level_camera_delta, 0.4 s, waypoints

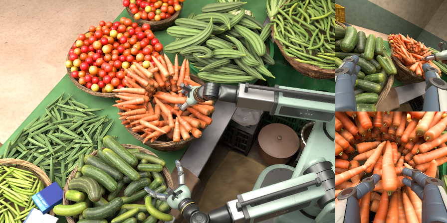R 15 1447 1052, -45 79 43, 44 -22 87, 46, tips 0 -32 146, 12 31 147, -12 31 147. L -64 1367 636, -51 27 81, 74 -34 58, 126, tips 0 75 145, 12 -74 147, -12 -74 147. Camera 1728, -3 83 56, 100 4 0

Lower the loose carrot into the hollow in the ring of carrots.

R512424493500500501501i500501500m500500500 L500500500500500500500
